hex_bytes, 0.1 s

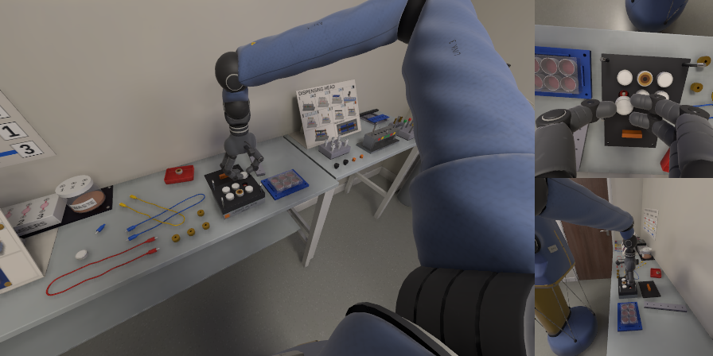R -91 480 565, 0 100 0, -87 0 -49, 19, tips 0 -22 159, 15 19 160, -15 19 161. Base. Camera 591, 0 66 75, 100 0 0

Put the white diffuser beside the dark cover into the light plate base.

8037FA869800800800F98800800800800800800800800800800800800
